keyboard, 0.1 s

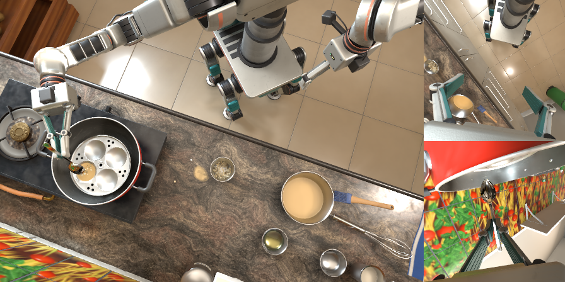R -400 757 121, 23 -5 -97, 97 0 23, 8. L 314 778 341, 0 100 0, 90 0 43, 144. Camera 1068, -1 98 19, 100 1 0

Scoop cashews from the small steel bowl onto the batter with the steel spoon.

R> x1
